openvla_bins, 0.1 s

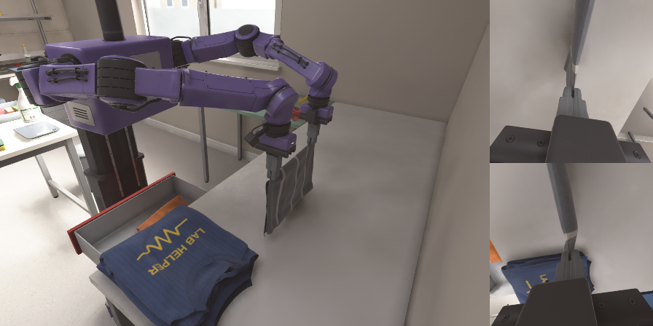R 78 28 744, 0 86 51, 81 30 -50, 3. L 229 -79 929, -1 86 51, -81 -30 50, 3. Base. Camera 1416, 0 -86 -50

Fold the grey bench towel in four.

128 128 128 128 128 128 5 128 128 128 128 128 128 12 128 128 128
